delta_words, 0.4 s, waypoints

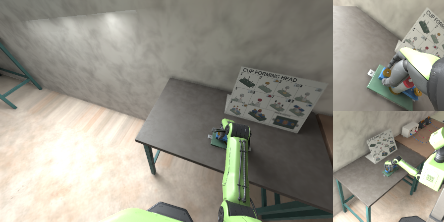R 291 681 388, -3 100 1, 33 0 94, 23, tips 15 20 125, 15 73 126, 6 43 74, -10 40 66. Base. Camera 752, 0 78 62, 100 0 0

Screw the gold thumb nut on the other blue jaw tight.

R left 2 down 1 tipnear 2 ccw 23 tipright 15 close 1t500500500i500499499m500500500r499500500 B500500500
